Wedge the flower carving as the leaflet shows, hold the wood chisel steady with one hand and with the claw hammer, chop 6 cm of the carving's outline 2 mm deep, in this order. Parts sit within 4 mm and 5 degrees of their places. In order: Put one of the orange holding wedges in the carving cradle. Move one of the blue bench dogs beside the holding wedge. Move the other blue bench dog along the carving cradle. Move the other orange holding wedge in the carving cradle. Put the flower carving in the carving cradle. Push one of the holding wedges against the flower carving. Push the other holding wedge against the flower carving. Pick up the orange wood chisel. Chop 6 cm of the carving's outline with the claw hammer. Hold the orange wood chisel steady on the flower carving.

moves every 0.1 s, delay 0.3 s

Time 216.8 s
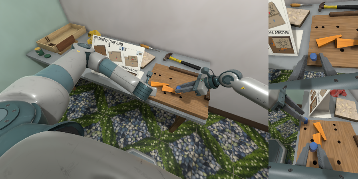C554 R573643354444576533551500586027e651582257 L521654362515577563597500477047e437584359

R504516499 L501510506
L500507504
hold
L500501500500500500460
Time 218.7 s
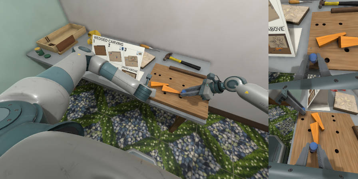C554 R580651354445577533551500586027e651585254 L521659366515577562597500476027e437586358

L514458519e509472508
L527470535e515474508
L539483551e523481506
L547491561e528485505
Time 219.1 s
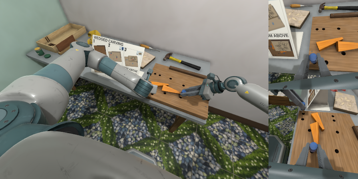C554 R580651354445577533551500586027e651585254 L523646367515577562597500476027e437578361

L551495566e533490503
L551497567501500499500e538494501
L548500563e539498499
L542505556e538503497
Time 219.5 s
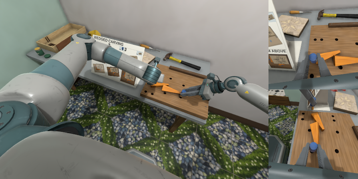C554 R580651354445577533551500586027e651585254 L536642385514577562597501477027e445572363

L530514539e530508496
L518521524
L507522510
L502519503
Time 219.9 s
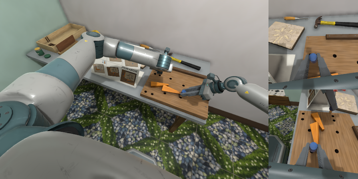C554 R580651353445577533551500586027e651585254 L550644404514577562597500477027e457572362

hold
hold
hold
hold
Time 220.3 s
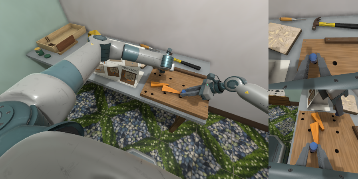C554 R580651353445577533551500586027e651585254 L552650406515577562597500477027e459576361

hold
L499503499499500500500
L499507499498500500500
L499510499
L499512499
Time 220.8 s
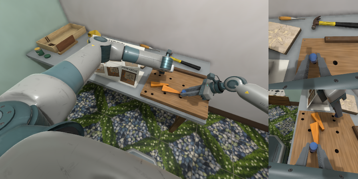C554 R580651353445577533551500586027e651585254 L552651406515577563597500477027e459577361

L499512499
L499512499500500500500
L499512499
L499511499
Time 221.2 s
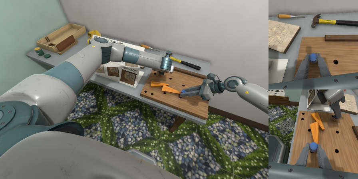C554 R580651353445577533551500586027e651585254 L552655407515578561597500477027e460579360

L499509498
L499506498
hold
hold
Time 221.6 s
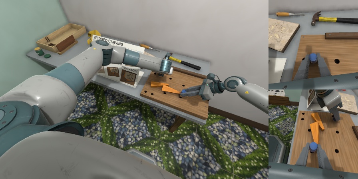C554 R580651353445577533551500586027e651585254 L552659407515578561597500477027e460581360

L499499499
hold
hold
L499500499499500500519
hold
